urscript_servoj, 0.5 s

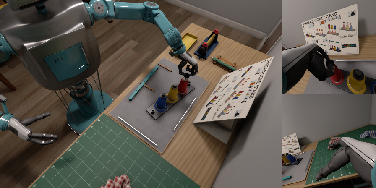R joints 5 64 2 132 75 -40 64, 448 -205 209, 10 86 -50, 99 -12 0, 96, tips 15 -12 123, 21 106 124, 4 106 125. L joints 49 73 -36 101 49 -66 80, 561 470 155, 28 -26 -92, -68 -74 0, 5, tips 17 -33 106, 18 -60 107, 6 -45 62. Torso joints 285. Base. Camera 878 -73 860, -44 33 -84, 59 81 1
servoj([0.0841, 1.1133, 0.0312, 2.3025, 1.3060, -0.6919, 1.1250]) # right
rq_move(0) # right
set_thumb([0.015, -0.012, 0.123]) # right
set_index([0.021, 0.106, 0.124]) # right
set_middle([0.004, 0.106, 0.125]) # right
servoj([0.8500, 1.2754, -0.6366, 1.7591, 0.8593, -1.1488, 1.3995]) # left
rq_move(243) # left
set_thumb([0.017, -0.033, 0.106]) # left
set_index([0.018, -0.060, 0.107]) # left
set_middle([0.006, -0.045, 0.062]) # left
set_torso([0.285])
set_base([0.000, 0.000, 0.0000])

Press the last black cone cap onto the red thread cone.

servoj([0.8185, 1.2774, -0.6432, 1.7606, 0.8366, -1.1185, 1.4228]) # left
rq_move(255) # left
set_thumb([0.017, -0.039, 0.103]) # left
set_index([0.020, -0.052, 0.102]) # left
set_middle([0.006, -0.045, 0.063]) # left
